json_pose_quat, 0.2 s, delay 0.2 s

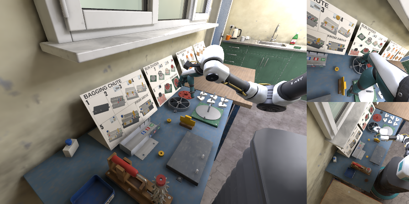R 385 -403 248, 0 0 -100, 74 -67 0, 96, tips 15 -12 123, 21 106 124, 4 106 125, -13 107 122, -28 104 102. Base. Camera 292 245 586, 32 -77 -55, -91 -41 4
{"arm": {"position": [0.385, -0.403, 0.248], "rotation": [0.000, -0.913, -0.408, -0.001], "gripper": 0.096, "thumb": [0.015, -0.012, 0.123], "index": [0.021, 0.106, 0.124], "middle": [0.004, 0.106, 0.125], "ring": [-0.013, 0.107, 0.122], "little": [-0.028, 0.104, 0.102]}, "base": [0.000, 0.000, 0.000]}

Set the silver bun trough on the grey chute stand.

{"arm": {"position": [0.386, -0.402, 0.248], "rotation": [0.001, -0.913, -0.408, 0.001]}, "base": [-0.035, -0.002, 0.112]}
